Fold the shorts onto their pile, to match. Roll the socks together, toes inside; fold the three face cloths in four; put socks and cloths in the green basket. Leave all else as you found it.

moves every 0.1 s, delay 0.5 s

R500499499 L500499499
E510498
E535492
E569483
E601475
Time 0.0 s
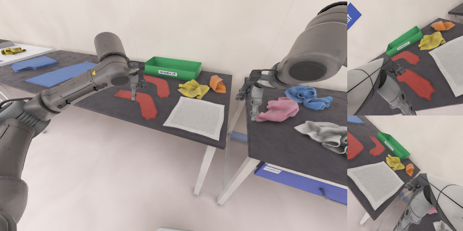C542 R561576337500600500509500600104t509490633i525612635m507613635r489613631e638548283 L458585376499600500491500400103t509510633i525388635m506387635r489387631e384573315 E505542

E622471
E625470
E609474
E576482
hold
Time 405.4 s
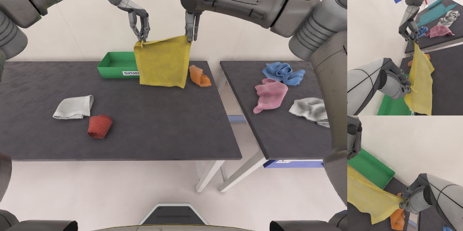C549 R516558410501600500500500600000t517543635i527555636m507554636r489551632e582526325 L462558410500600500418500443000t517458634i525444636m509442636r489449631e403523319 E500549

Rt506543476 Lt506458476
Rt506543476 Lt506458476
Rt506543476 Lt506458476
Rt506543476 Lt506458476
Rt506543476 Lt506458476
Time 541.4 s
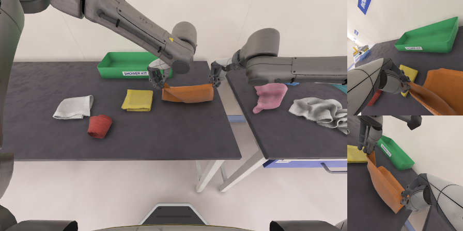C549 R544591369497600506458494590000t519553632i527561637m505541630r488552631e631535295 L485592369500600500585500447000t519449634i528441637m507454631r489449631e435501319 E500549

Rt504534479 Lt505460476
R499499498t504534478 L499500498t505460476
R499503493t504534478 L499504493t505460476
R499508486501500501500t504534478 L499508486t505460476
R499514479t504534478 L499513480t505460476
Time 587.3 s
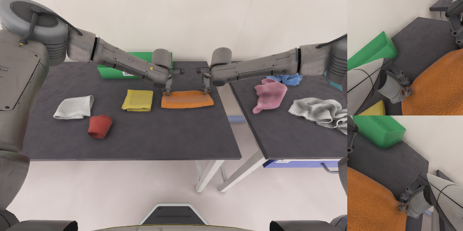C549 R542621394500599486499514599001t516537634i525552635m508555636r489552632e605537319 L490621392500599486500486401000t516464634i524448635m509446635r489448631e421529328 E500549

R499465482494500500500t506545476 L499464484495500501500t506456477
R499466481494500500500t506545476 L500466483493500500500t506456477e501478493
R499470480493500500500t506545476 L500469482492500500500t506456477
R500472478491500500500t506545476e499480494 L500472480491500500500t506456477
R499473475490500500500t506545476e498480494 L499474477490500501500t506456477
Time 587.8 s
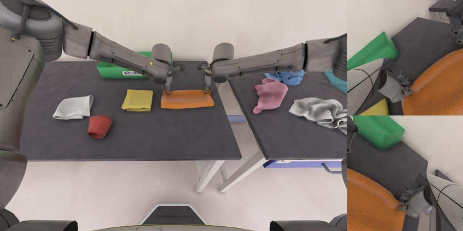C549 R542615391500599483500517599000t516537635i526553635m507554636r489551632e606534317 L490616389500599483500483401000t516463634i525449635m506448635r489448631e421526326 E500549

R499474473489500500500t506546476 L499475475490500500500t506455477
R499476471489500500500t506546476 L499476472490500500500t506455477
R499478468489499499500t506546476 L500478470489500500500t506455477
R499480468490499499500t506546476 L500480469489500500500t506455477
R499484469490500500500t506546476 L499483470490500500500t506455476
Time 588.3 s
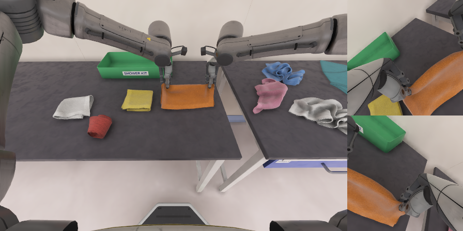C549 R542601382499596473500527596000t516537635i526552635m507554636r489551632e608523313 L490601381500596472500472404000t516463634i525449635m507448635r489448631e419515322 E500549

R499487472491500500500t506546476 L499487473492501500500t506455476e499492496
R499490477493500500500t506546476 L499491478494501501500t506455476
R499494484t506546476 L500494485496500501500t506455476
R500497492498500500500t506546476 Lt506455476
R500499498t506546476 Lt506455476
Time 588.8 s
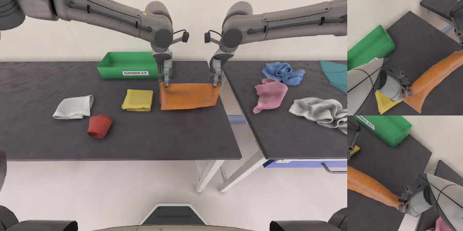C549 R542588365500589455500545589000t516537635i526552635m507554636r489551632e610515308 L491588365501589454500454411000t516463635i525448635m507448636r489448631e416508318 E500549

Rt506546476 L499499499499500499500t506455476
Rt506546476 L499499499t506455476
Rt506546476 Lt506455476
Rt506546476 Lt506455476
Rt506546476 Lt506455476
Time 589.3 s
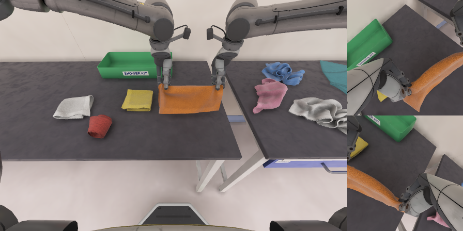C549 R542585357500585448500552585000t516537635i526552635m507554636r489551632e612512305 L491585357500585448501448415000t516463635i525448635m507448636r489448631e415504316 E500549

Rt506546476 Lt506455476
Rt506546476 Lt506455476
R499504495499500500500t506546476 L499505495499500500500t506455476
R499511490498500500500t506546476e499502502 L499512489t506455476
R499517490497500500500t506546476 L499518490498500500500t506455476
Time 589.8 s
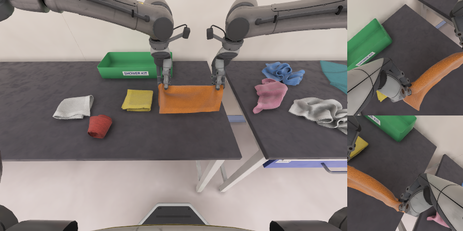C549 R542585357500585448500552585000t516537635i526552635m507555636r489551632e611512305 L491585357500585447500447415000t516463635i525448635m507448636r489448631e415504316 E500549

R499518495t506546476 L499519495t506455476
R499517507t506546476 L500517507t506455476
R500514520501500500500t506546476 L500514520501501500500t506455476
R500512529502500500500t506546476 L499512529502500500500t506455476
R500512531503500500500t506546476 L499512531503500500500t506455476
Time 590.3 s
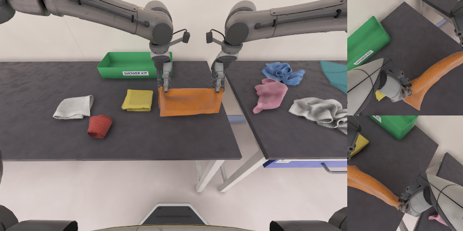C549 R542588355500584446500554584000t516537635i526552635m507555636r489551632e612513305 L490588354500584446500446416000t516463635i525448635m507448636r489448631e415505317 E500549

R499513528503500500500t506546476 L499513528503500500500t506455476e513514509
R499515525504500500500t506546476 L499515525504500500500t506455476
R500517523504500500500t506546476 L499517523504500500500t506455476
R500518523504500500500t506546476e488514512 L500518522504500500500t506455476
R500519522504500499500t506546476e487514512 L499519523504500500500t506455476
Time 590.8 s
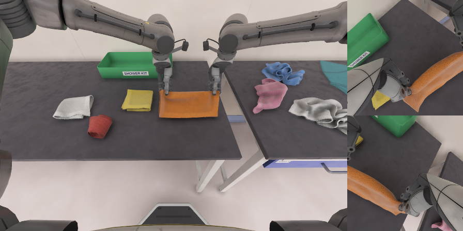C549 R542596363500584446500554584000t516537635i526552635m507555636r489551632e609518310 L490596363500584446500446416000t516463635i525448635m507448636r489448631e417512321 E500549

R499518522505500499500t506546476e488514511 L499518523504500500500t506455476
R500518522504500500500t506546476e488516511 L499518522504500499500t506455476
R500519522504500500500t506546476 L500518521504500499500t506455476
R500518520503500500500t506546476 L500518520504500500500t506455476
R499516518503500500500t506545476 L500517518t506455476
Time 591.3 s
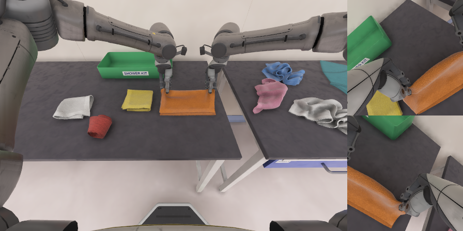C549 R542605377500587450500550587000t516537635i526553635m507555637r489551632e603524316 L490605377499587451500451413000t516463635i525448635m507448636r489448631e422519325 E500549

R499513514t506545476 L499514514502500500500t506455476
R500510510502500500500t506545476 L499510510502500500500t506455476
R499505505502500500500t506546476 L499505506t506455476
Rt506546476 Lt506455476
R500499499t506545476 Lt506455476
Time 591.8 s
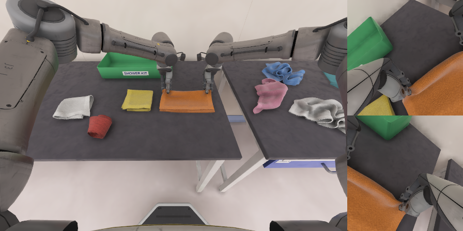C549 R542615388500589455500545589000t516538635i526553635m507555637r489551632e598532321 L490615389499590456500456410000t516463635i525448635m507448636r489448631e428528328 E500549

Rt506545476 L499498498501500500500t506455476
Rt506545476 Lt506455476
Rt506545476 L500499499t506455476
Rt506545476 Lt506455477
R499498500t505538481i494482490m498489493r500503500 L500499499500500499500t505462482i495517491m498509494r500497500
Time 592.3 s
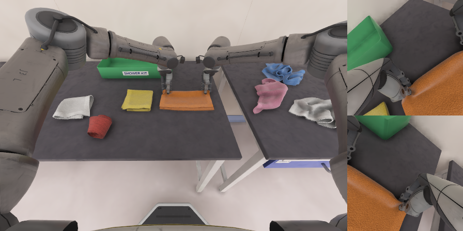C549 R542619393500590457500543590000t516538635i526553635m507555637r489551632e595536323 L490620393499590457500457410000t516463635i525448635m507448636r489448631e430534329 E500549

R499497500t501516493i498500498m499504498r500509500 L500498500t501484493i499499498m499493498r500491500
R499497501t499494499i501517501m499514500r500519500 Lt499506499i500482501m500484500r500480501
R499497501t498487500i499521500m500517499r500523501 L500498501t498513500i500479501m501480500r500483500
R499498502t497483501i499520499m500518499r500515500 L500497502t497518501i499479499m501481500r500490499
R499498503t498489500i499511499m500510499r500508499 L499497503t498511501i500489499m500489500r500492499
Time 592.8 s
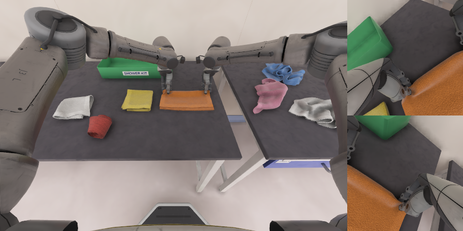C549 R542619393500590457500543590000t516537635i526553635m507555637r489551632e595536323 L490619393499591458500458409000t516463635i525448635m507448636r489448631e430533329 E500549

R500498504t500497500i500503500m500504500r500502499 L499498504t499503500m500497500
R500498505501500500500 L499499505i500500501
R500499507i500498500 L500499506i500501501
R499499508i500499500 L500499507t500499500
R499499508 L499499509
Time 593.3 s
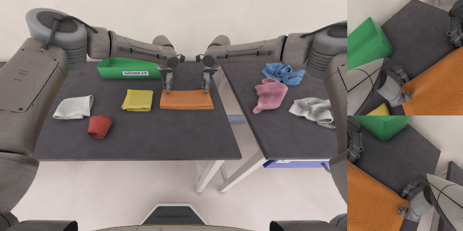C549 R542619394500590457500543590028t515528634i525573636m506572635r489574632e594536323 L491619394500591458500458409028t515472634i525428636m507427635r489429631e431534329 E500549

R499498509 L499499509
R500496509 L499497509501499500500
R500494509502500500500 L500494509502500500500e511503500
R500488507505500500500e496496501 L500488507505500500500e505495499
R499481505508500500500e502489497 L500480504508500500500e497488498
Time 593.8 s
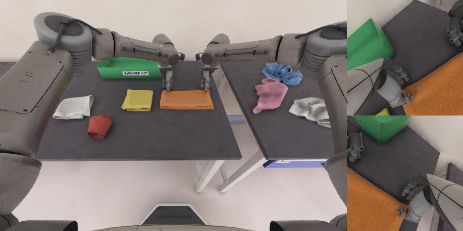C549 R542618398500591458500542591034t514525634i525576635m506576635r489576631e592537324 L491618398500591458500458409034t514475634i525424636m506424635r489424631e433535330 E500549

R499473501510500500500 L498472501510500500500e490481496
R499468498511500500500 L499468498511500499500e486477494
R500475497509500500500 L499476497509500500500
L499489498504500500500
hold
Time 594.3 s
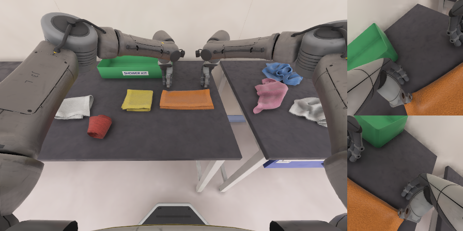C549 R542615403500592462500538592034t514525634i525576635m506576635r489576631e589537325 L491615403500592462500462408034t514474634i525424636m506424635r489424631e436536330 E500549

hold
R499499499
R499497498
hold
R499497498 L499498498
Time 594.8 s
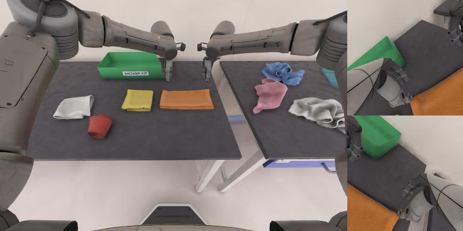C549 R542605404500597475500525597034t514525634i525576635m506576635r489576631e595529322 L491605404500597474500474403034t514474634i525424636m506424635r489424631e430526328 E500549

R499498498
hold
hold
R500497493501496500500t500498500i500502500m500502500r500503500 L498497496501504499500t500502500i500498500m500498500r500498500
R501496487502492501500t499494500i500506500m500506500r500506500 L497496494502509499500t499506500i500494500m500494500r500494500
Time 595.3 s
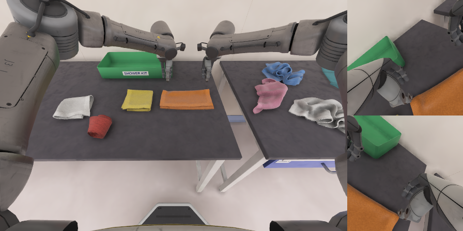C549 R542605404500597474500526597034t514525634i525576635m506576635r489576631e595529321 L490605404500597474500474403034t514474634i525424636m506424635r489424631e430526328 E500549

R501495481502488501500t499491500i500509500m500509500r500509500 L495495491502514499500t499509500i500491500m500491500r500491500
R501495479502485502500r500507500 L495495490503518498500t499508500i500492500m500492500r500492500
R502495479503484502500 L495495491503519498500
R502496479503484502500 L495496491503519498500e484501497
R501497479502484502500i500501500 L496496491503519498500
R501497479502484502500 L497496491502518497500
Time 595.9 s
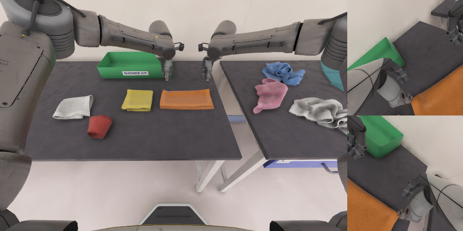C549 R542604401501597476495524597038t514523634i525578635m506578635r488579631e598528319 L490605403499597475494475403037t514476634i525422636m507422635r489422631e428525327 E500549

R500497480503484502500 L497496492502518497500
R500497482503484502500 L497497492503518498500
R500498482502484502500e510500492 L498498492503519498500
R501498483502484502500 L498498492502519498500
R500498483502484502500 L498498492502519497500
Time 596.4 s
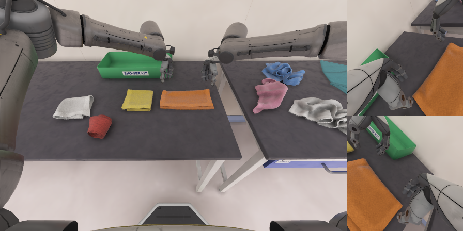C549 R543603391504598481467519593053t513516634i525585635m506585635r488586631e609528313 L488603399495598482462481409053t513484634i525414636m507414635r489414631e417524325 E500549

R500498484503484501500 L499499493503518498500
R500499484503484501500 L499499493503518498500
R499499485502484502500 L499499493503519498500e496511501
R499499486502484502500 L498499494502519498500
R500499486502484502500 L499499494502519498500
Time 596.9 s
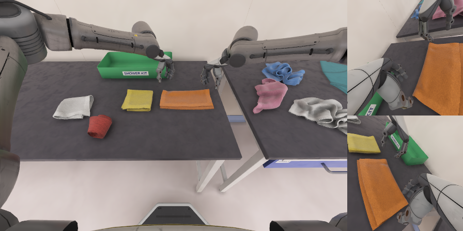C549 R544602382506599488441513580053t513516634i525586635m506585635r488586631e617527307 L487602396493599488433487427053t513484634i525414636m507414635r489414631e410527324 E500549

R498499487502483502500 L500499494502517498500
R497500487501482502500 L501500495502515498500
R493501487501482502500e498506504 L504501496501514498500
R488502488501481502500e494507508 L508503495500513498500
R483503489500481502500 L512503495500513498500
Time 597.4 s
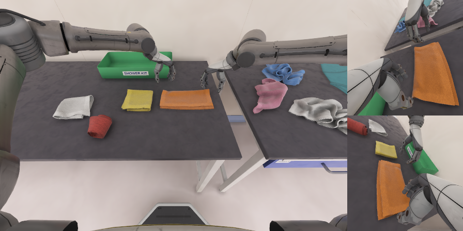C549 R544601375505600495420507560053t513516634i525586635m506585635r488586631e622529303 L486602393494600496412493453053t513484634i525414636m507414635r489414631e405532323 E500549

R480505490500481502500 L514504496500512498500
R477506492500481501500 L517505497500512498500
R474507494500482501500 L520507497500512498500e524511508
R466510497500488501500 L530510497500508499500e531512510
R459513499500495501500 L539513498501504500500e536513510
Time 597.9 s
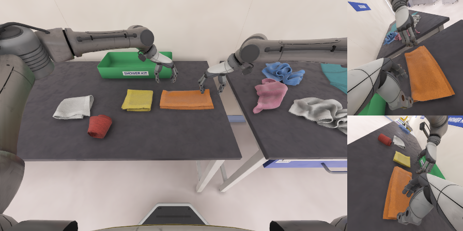C549 R541602369503600499405503531053t513516634i525586635m506585635r488586631e624531302 L488602391497600500402497479053t513484634i525414636m507414635r489414631e406539324 E500549

R460518500 L538519497e535514509
R467522501 L531522497e530515507
R479522501 L520521498e520515504
R489519500501500500500 L510519498e512513502
R495512499 L503511498
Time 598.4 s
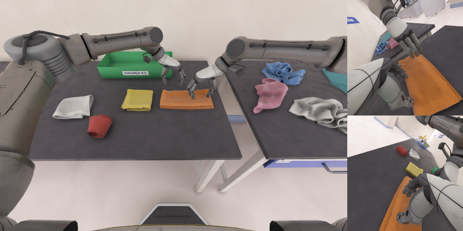C549 R528606366500600500400500501053t513516634i525586635m506585635r488586631e616538310 L499606390500600500400500499053t513484634i525414636m507414635r489414631e416545328 E500549

L501504498
hold
hold
hold
R500499499
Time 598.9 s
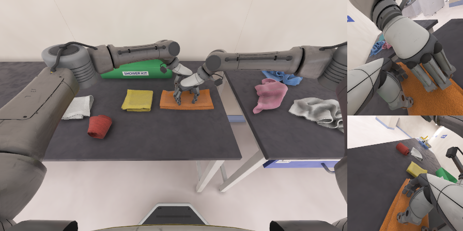C549 R514617367500600500400500500053t513516634i525586635m506585635r488586631e606543318 L513617389500600500400500500053t513484634i525414636m507414635r489414631e427551330 E500549

R500500499 L499500499
R500501500 L499500500
R500501500
hold
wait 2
R500500499 L499500499
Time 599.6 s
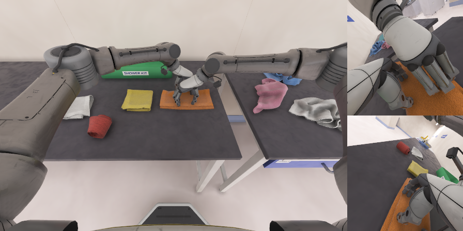C549 R514618367500600500400500500053t513516634i525586635m506585635r488586631e606544318 L514618389500600501400500500053t513484634i525414636m507414635r489414631e428552331 E500549

R500502499 L499502499
R499504499
R499505499 L500502498
R499505499 L500503499
R500505499 L499504499
R500504499 L499503499
Rm500501501 L499503499
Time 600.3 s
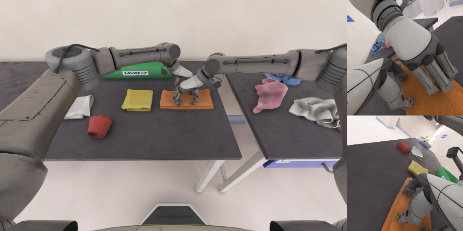C549 R514619367500600500400500500053t513516634i525586635m506586635r488586631e606545318 L514619390500600500400500500053t513484634i525414636m507414635r489414631e428552331 E500549

Lm500500501
L499503499
hold
Ri499501500 L499503499499500500500
hold
